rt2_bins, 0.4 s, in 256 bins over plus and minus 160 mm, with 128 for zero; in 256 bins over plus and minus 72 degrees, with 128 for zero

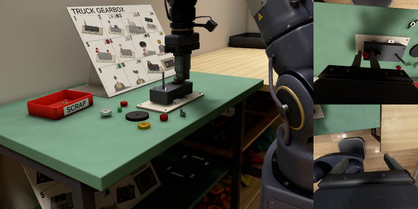R 266 -277 217, 0 0 -100, 0 -100 0, 110. L 471 -30 64, 0 0 -100, 0 100 0, 24. Camera -22 703 263, 60 -74 -31, -78 -62 -3

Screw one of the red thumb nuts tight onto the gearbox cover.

0 128 128 128 128 128 128 0 128 129 128 128 128 217 200
